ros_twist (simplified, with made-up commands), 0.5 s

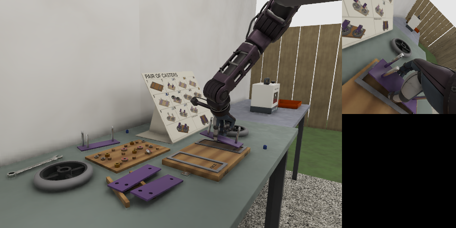R 357 -382 51, 6 0 -100, 0 -100 0, 45, tips 12 10 105, 19 68 105, 5 68 106, -9 36 47, -18 35 43. Base. Camera 27 391 307, 56 -80 -21, -82 -58 1

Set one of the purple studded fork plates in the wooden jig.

twist: {linear: {x: 0.003, y: 0.004, z: -0.013}, angular: {x: -0.03, y: 0.05, z: 0.02}}
gripper: {position: 0.031}
thumb: {thumb_x: 0.000, thumb_y: 0.000, thumb_z: 0.000}
index: {index_x: 0.000, index_y: 0.000, index_z: 0.000}
middle: {middle_x: 0.000, middle_y: 0.000, middle_z: 0.000}
ring: {ring_x: 0.000, ring_y: 0.000, ring_z: 0.000}
little: {little_x: 0.000, little_y: 0.000, little_z: 0.000}
cmd_vel: {linear: {x: 0.000, y: 0.000}, angular: {z: 0.000}}
